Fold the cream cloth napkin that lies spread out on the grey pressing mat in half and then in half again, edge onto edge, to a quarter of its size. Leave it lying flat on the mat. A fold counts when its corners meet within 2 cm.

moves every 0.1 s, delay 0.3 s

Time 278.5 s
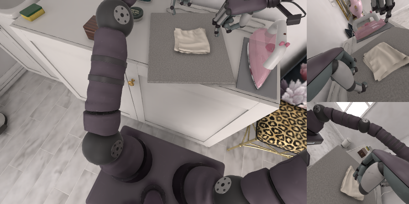C562 R560588367477595519403476503000t522546590i516543640m506535580r491532571l478532563e604544268 L533601421507599491401508511005t515493640i518473577m505474577r491468570l478468563e472562347

L477501526516502486500
L477502526516501487500
L477504526515501487500
L480504523513501488500
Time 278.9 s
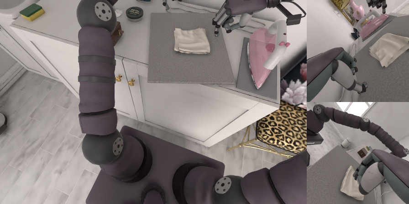C562 R560588367477595519403476503000t522546590i516543640m506535580r491532571l478532563e604544268 L525601432524596510404523516005t515493640i518473577m505474577r491468570l478468563e460561347

L483504519511501490500
L488502513509501492500
L491502509506500495500
L495500504504500497500
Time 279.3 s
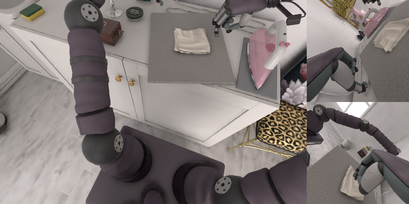C562 R560588367477595519403476503000t522546590i516543640m506535580r491532571l478532563e604544268 L518602443541587528409535523005t515493640i518473577m505474577r491468570l478468563e452565348

hold
L500499499
hold
hold
